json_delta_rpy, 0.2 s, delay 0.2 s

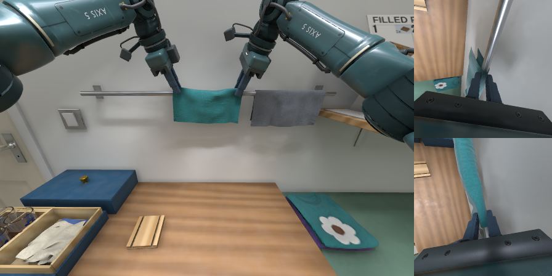R 608 -104 441, 45 25 -85, 88 -1 47, 18. L 606 100 448, 45 -27 -85, 88 0 47, 14. Base. Head 0 22. Camera 122 0 467, 93 0 -38, 0 -100 0

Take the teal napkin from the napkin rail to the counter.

{"right": {"position": {"x": -0.4, "y": -0.1, "z": 0.8}, "grip": 0.14}, "left": {"position": {"x": -0.5, "y": -0.1, "z": 1.2}, "rotation": {"roll": 0.5, "pitch": 0.0, "yaw": -0.5}, "grip": 0.09}}
